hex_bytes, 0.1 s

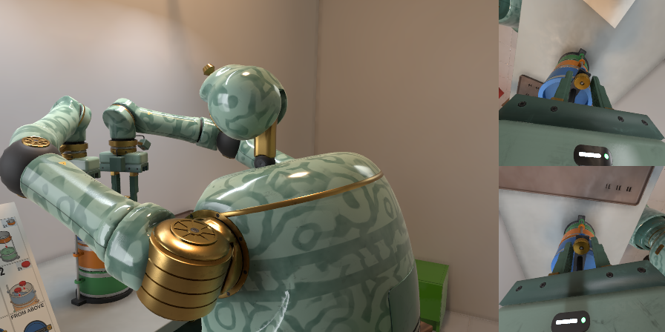R -313 240 1063, 1 100 1, 98 -1 -19, 34. L -390 238 932, 0 100 0, -97 0 24, 34. Base. Camera 462, 0 14 99, 100 -1 0

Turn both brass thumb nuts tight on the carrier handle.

8077F780580A8085A2B117FC7FD7F97FE7FF597B078017FF7FD
